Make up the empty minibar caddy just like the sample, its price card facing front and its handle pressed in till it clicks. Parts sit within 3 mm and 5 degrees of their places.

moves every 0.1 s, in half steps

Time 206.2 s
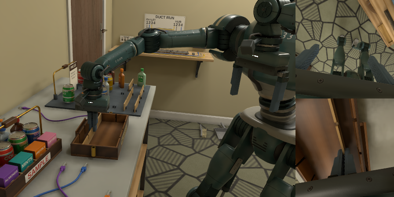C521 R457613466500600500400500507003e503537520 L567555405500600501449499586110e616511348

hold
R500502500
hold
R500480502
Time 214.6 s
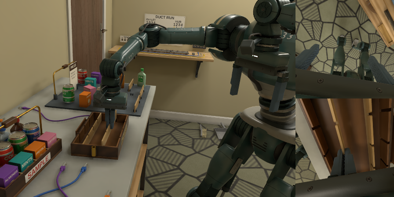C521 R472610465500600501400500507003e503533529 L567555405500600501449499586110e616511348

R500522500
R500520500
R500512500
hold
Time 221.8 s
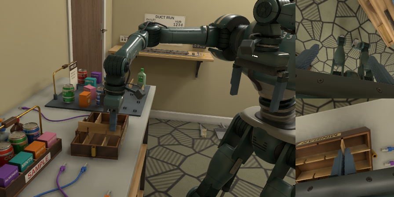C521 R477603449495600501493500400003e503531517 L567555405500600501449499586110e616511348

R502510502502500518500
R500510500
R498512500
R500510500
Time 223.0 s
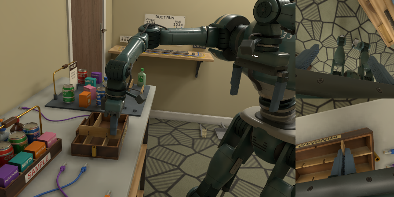C521 R477607449497600501492501400003e503532517 L567555405500600501449499586110e616511348

R498514500
R498520500
R500522500
R500522500
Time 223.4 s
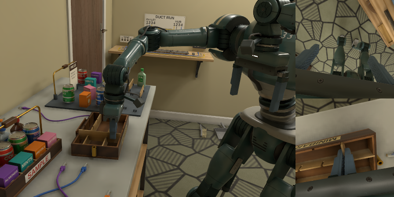C521 R477611449499600501492501400003e503535516 L567555405500600501449499586110e616511348

R500522500
R498518500
R500512500
hold
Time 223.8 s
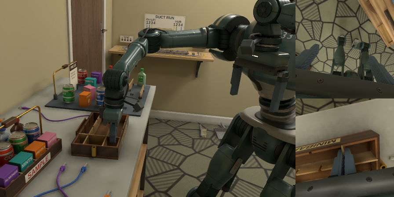C521 R477614449499600501492501400003e503536515 L567555405500600501449499586110e616511348

hold
R500502500500500500510
hold
hold
hold
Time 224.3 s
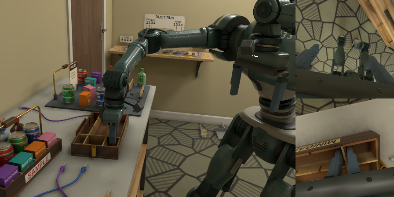C521 R477614449499600501492501400013e503537515 L567555405500600501449499586110e616511348

R500480502
R500446502
R499430524500512500532
R498440563502530502500
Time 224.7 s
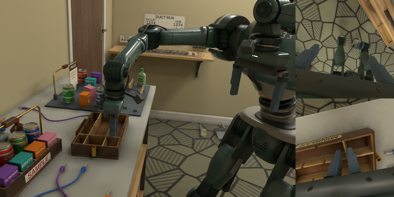C521 R477605450499600501490501401018e503532518 L567555405500600501449499586110e616511348

R497464597504546503500
R495484614507554505500
R496498620507558505500e516486595 Le500500500
R496502624507558505500e522490592
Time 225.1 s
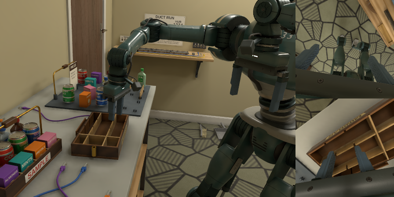C521 R476601473496600506454503411045e505528538 L567555405500600501449499586110e616511348

R498500623504558503500e531492595
R498500623506558503500
R498500619507558505500
R498500621507560505500
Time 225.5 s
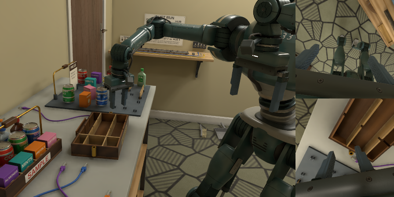C521 R476601498496599511422504438045e512527556 L567555405500600501449499586110e616511348

R496500624507560505500
R496500622507558505500
R498500621507558505500
R500500619507558505500
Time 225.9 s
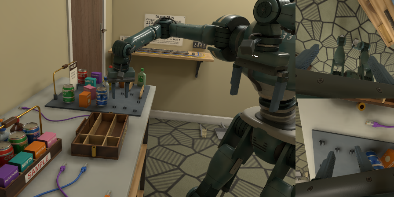C521 R475601524498599517403503476045e522528571 L567555405500600501449499586110e616511348

R498502609507552505500
R498502591504544503500
R500500561502528502500
R500500528502514502500
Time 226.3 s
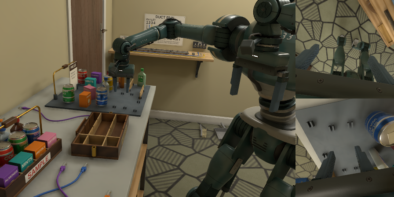C521 R476601543502598520400500508045e530529579 L567555405500600501449499586110e616511348

hold
hold
hold
B499498500
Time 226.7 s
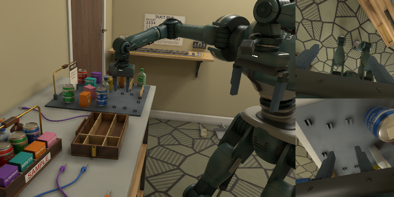C521 R475601544501598521400499510045e530530579 L567555405500600501449499586110e616511348

B496494500
B491488500
B486482500
B482476500
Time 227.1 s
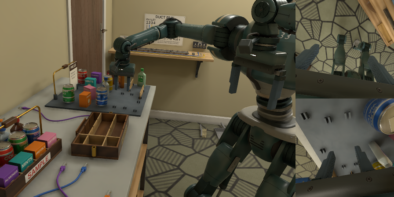C521 R476601549501598521400500509045e531530585 L568555410500600501449499586110e617511353

R500500502 B480471500
B477467500
B475465500
B474463500
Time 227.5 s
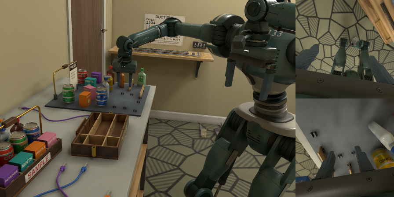C521 R478601565502598521400500509045e533530601 L569555427500600501449499586110e618511370

B474464500
B475465500
B477468500
B480471500
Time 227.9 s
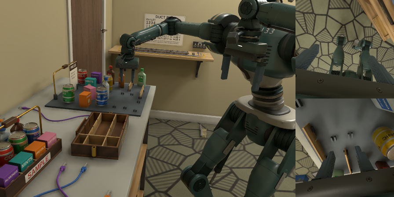C521 R479601583501598520400499509045e534529619 L571555445500600501449499586110e620511388

B483476500
B487482500
B491488500
hold
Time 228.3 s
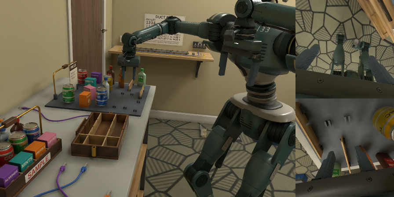C521 R480601593501598520400499509045e535530629 L572555455500600501449499586110e621511398

hold
hold
hold
hold
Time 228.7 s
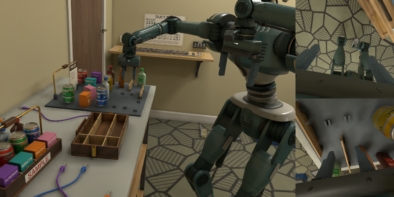C521 R480601593501598521400499509045e535530629 L572555455500600501449499586110e621511398

R506526515502502498473
R510550527502504498500
R509560523502504498500
R503554510
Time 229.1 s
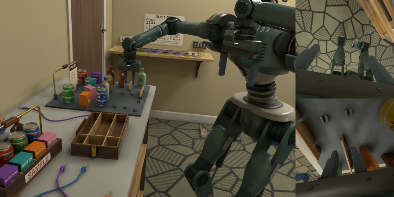C521 R482607597503598521401501511029e536531629 L572555455500600501449499586110e621511398

R500534500
hold
hold
R500498500500500500482
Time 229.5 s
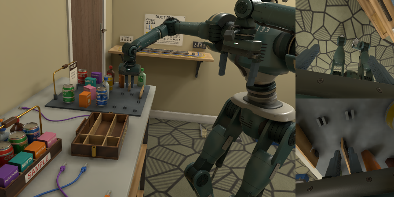C521 R482613597503598522401501512018e535531629 L572555455500600501449499586110e621511398

hold
hold
hold
hold
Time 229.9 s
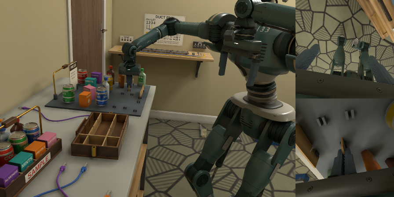C521 R482613598504598522401501512003e535531629 L572555455500600501449499586110e621511398

hold
R500484500
R500466500
R500446500
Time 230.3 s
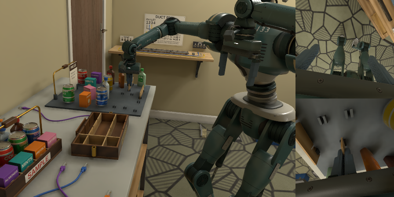C521 R482610597503598522401501512003e535531629 L572555455500600501449499586110e621511398

R500430500
R499406494500498500500
R500392482500494500500
R499406450500482500500
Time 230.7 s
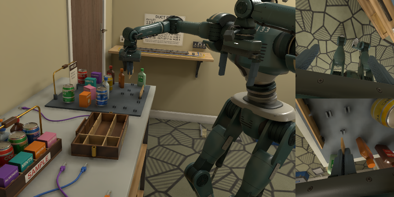C521 R482591596503598521400500510003e538529631 L572555455500600501449499586110e621511398

R499436413500468500500
R495468386502460500500e447482448
R495488374500456500500
R495498372500456500500
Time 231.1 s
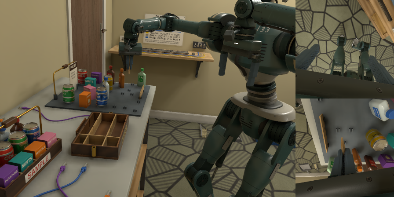C521 R481582578498598522401501488003e528526622 L572555455500600501449499586110e621511398

R497502373500456500500
R495502374500456500500
R495500372498454500500
R495500372498454500500e456490409
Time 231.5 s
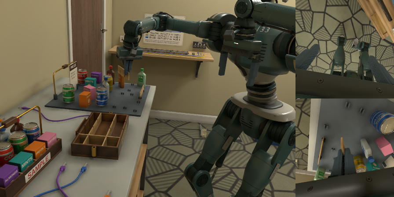C521 R480582548490598520412501453003e516524605 L572555455500600501449499586110e621511398

R497500373498456500500e461490402
R497500371498456500500e469488401
R497500373500456500500e474496396
R495498374500456500500e482498395
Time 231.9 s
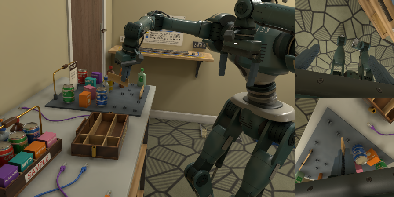C521 R479583521485598515431501427003e509522584 L572555455500600501449499586110e621511398

R497500371498454500500
R495500374498454500500
R497498371498456500500
R497498371498456502500
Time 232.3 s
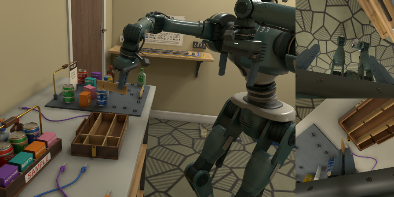C521 R478582494482598509458501409003e508523561 L572555455500600501449499586110e621511398

R497502371498456502500
R497512381498458502500
R496528394498462500500
R497554430500476500500
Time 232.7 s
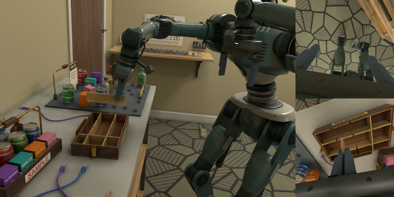C521 R477585469480598503487500401003e514526538 L572555455500600501449499586110e621511398

R497574464500488502500
R496582488498496502500
R498572498
R498544500
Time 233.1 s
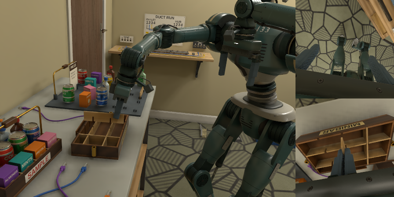C521 R477600464479598501493500400003e517534532 L572555455500600501450499586110e621511398

R498516500
hold
hold
R500502500501500510500
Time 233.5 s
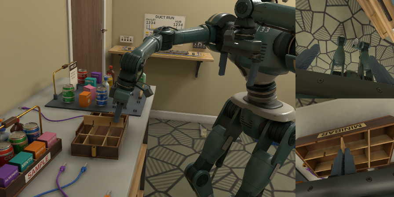C521 R477603464479598501493500400003e518536532 L572555455500600501449499586110e621511398

R500504500503500520500
R502508500502500516500
R500508500
R500512500
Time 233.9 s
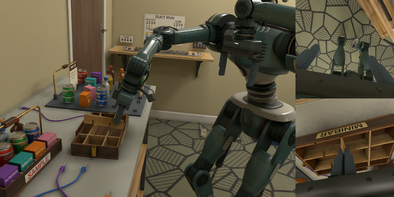C521 R477604464470595502493500400003e517535533 L572555455500600501449499586110e621511398

R500510500
R504506499
hold
R502502500502500498500
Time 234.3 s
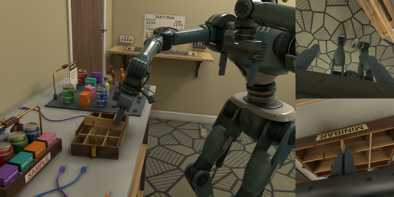C521 R478605464470595503493500400003e517536532 L572555455500600501449499586110e621511398

R500502500501500496500
R500502500499500492500
R498504500499500490500
R498506500499500490500
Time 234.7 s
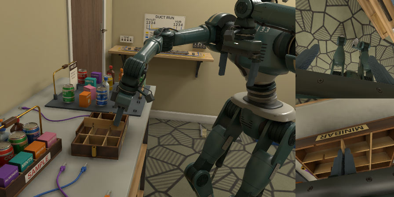C521 R477606464476597502493501400003e518537531 L572555455500600501449499586110e621511398

R500510500499500492500
R498514500499500494500
R498518500
R500520500
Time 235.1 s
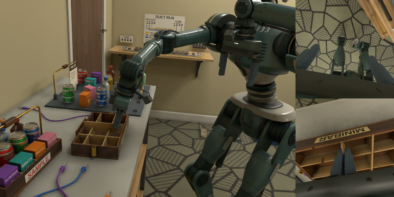C521 R477609464479598502493500400003e519539530 L572555455500600501449499586110e621511398

R500522500
R500522500
R500520500
hold
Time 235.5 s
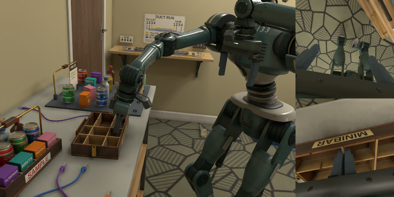C521 R477613464479598502493500400003e520541529 L572555455500600501449499586110e621511398

R500504500
hold
hold
R500502500500500500510
hold
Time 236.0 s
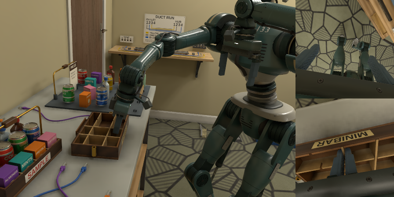C521 R477613464479598502493500400005e520542529 L572555455500600501449499586110e621511398

hold
hold
R500478500
R501442504500502500500
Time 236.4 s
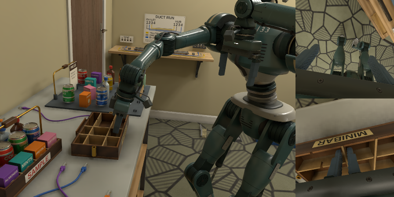C521 R477611464479598502493501400013e520541530 L572555455500600501449499586110e621511398

R504428528500512498532
R511446569497528496500
R518472605496540497500
R520490622493546495500
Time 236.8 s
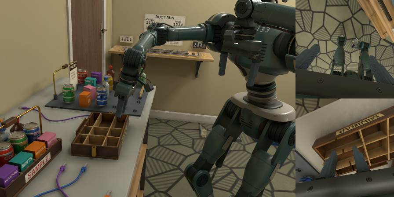C521 R480601480481598504472498404039e512533545 L572555455500600501449499586110e621511398

R523498630495550495500
R523502630495552495500
R523502632495554493500
R523504632495554493500
